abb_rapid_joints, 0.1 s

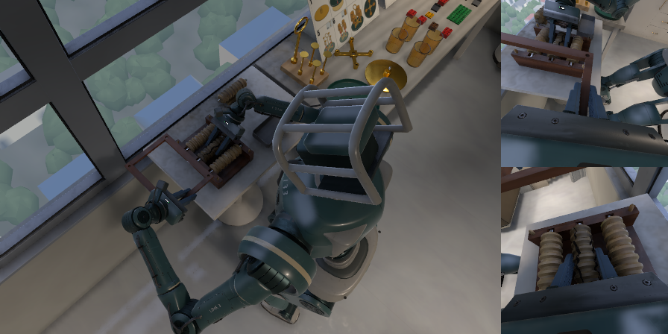R joints 24 30 -27 101 -104 74 -50, 461 -84 807, 13 75 -65, 98 -17 0, 41. L joints 23 38 -18 108 99 -91 119, 391 131 888, -14 -81 -56, -98 18 -1, 16. Torso joints 337. Base. Camera 10 431 1977, 23 -40 -89, -83 -56 4
T_ROB_R: MoveAbsJ [23.5,30.0,-27.0,100.6,-104.4,73.7,-49.5], vmax, fine, tool0;
T_ROB_R: g_MoveTo 40.7;
T_ROB_L: MoveAbsJ [23.4,37.9,-17.7,107.7,98.6,-90.7,119.2], vmax, fine, tool0;
T_ROB_L: g_MoveTo 15.6;
Set_torso [337.2];
Set_base [0.0,0.0,0.0];

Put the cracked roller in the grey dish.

T_ROB_R: MoveAbsJ [24.3,30.1,-26.6,101.9,-104.2,74.9,-48.0], vmax, fine, tool0;
T_ROB_R: g_MoveTo 31.1;
T_ROB_L: MoveAbsJ [23.3,37.9,-17.6,107.8,98.6,-90.5,119.0], vmax, fine, tool0;
T_ROB_L: g_MoveTo 0.0;
